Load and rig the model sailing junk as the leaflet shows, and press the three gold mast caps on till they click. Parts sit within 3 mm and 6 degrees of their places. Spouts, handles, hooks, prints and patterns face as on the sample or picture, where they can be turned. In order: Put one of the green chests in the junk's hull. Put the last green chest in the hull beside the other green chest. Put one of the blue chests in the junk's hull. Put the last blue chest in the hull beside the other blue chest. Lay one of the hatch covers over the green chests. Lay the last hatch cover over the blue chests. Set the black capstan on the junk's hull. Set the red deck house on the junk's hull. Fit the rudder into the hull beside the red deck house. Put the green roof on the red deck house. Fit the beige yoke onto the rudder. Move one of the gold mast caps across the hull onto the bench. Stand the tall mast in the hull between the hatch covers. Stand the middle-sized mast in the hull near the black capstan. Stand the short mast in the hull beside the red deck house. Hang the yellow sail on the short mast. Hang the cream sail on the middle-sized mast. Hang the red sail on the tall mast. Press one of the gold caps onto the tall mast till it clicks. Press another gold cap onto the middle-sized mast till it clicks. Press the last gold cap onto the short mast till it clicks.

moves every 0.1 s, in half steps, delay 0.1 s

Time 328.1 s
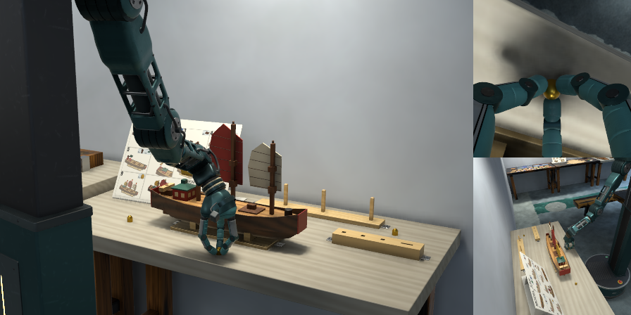C514 R490660628500600500417500555012t500486652i512507652m487508652e458572582

R503406516500476500500
R504394524500472500500
R507392530500468500500
R507392536498466501500
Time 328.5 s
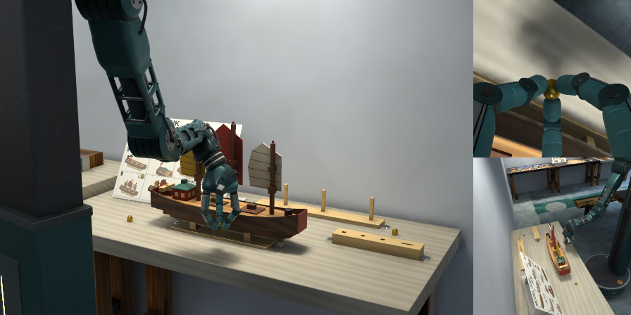C514 R490642632500600501409499542012t500486652i512507652m487508652e456576576

R508394538498464501500
R508394538500464500500
R508394538500462500500
R509392540500462500500
